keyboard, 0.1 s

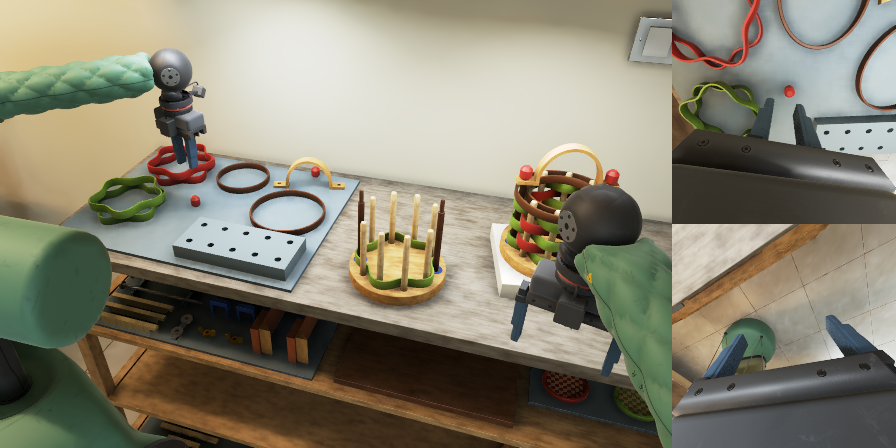R 301 580 540, 0 100 0, 85 0 -53, 110. L -345 598 1133, 0 100 0, 82 0 -58, 28. Camera 718, -1 57 82, 100 1 0

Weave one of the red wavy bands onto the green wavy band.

L> a17 f3 w16 q2
